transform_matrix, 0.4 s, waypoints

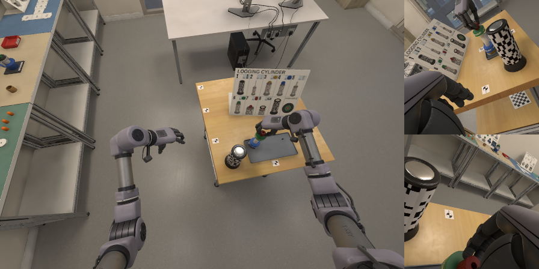R 488 -388 1061, -1 0 -100, 57 82 -1, 15, tips 15 32 124, 22 61 124, 5 64 125, -11 40 60, -27 38 54. L 496 80 1104, 0 0 -100, -31 95 0, 96, tips 15 12 123, 26 -105 124, 5 -106 125, -16 -106 122, -40 -102 103. Base. Head -11 66. Camera 219 -12 1802, 40 -8 -91, -20 -98 0
right matrix: -0.818 0.575 -0.011 0.488 0.575 0.818 -0.003 -0.388 0.007 -0.009 -1.000 1.061; gripper: 0.015; thumb: 0.015 0.032 0.124; index: 0.022 0.061 0.124; middle: 0.005 0.064 0.125; ring: -0.011 0.040 0.060; little: -0.027 0.038 0.054
left matrix: -0.950 -0.313 -0.002 0.496 -0.313 0.950 -0.004 0.080 0.003 -0.003 -1.000 1.104; gripper: 0.096; thumb: 0.015 0.012 0.123; index: 0.026 -0.105 0.124; middle: 0.005 -0.106 0.125; ring: -0.016 -0.106 0.122; little: -0.040 -0.102 0.103
base: 0.000 0.000 0.000
head: -0.198 1.149

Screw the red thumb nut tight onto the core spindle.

right matrix: -0.078 0.997 -0.006 0.488 0.997 0.078 0.002 -0.387 0.002 -0.006 -1.000 1.058; gripper: 0.000; thumb: 0.017 0.055 0.115; index: 0.021 0.051 0.121; middle: 0.005 0.048 0.118; ring: -0.011 0.041 0.057; little: -0.027 0.039 0.051
left matrix: -0.950 -0.314 -0.001 0.496 -0.314 0.950 -0.002 0.080 0.001 -0.002 -1.000 1.104
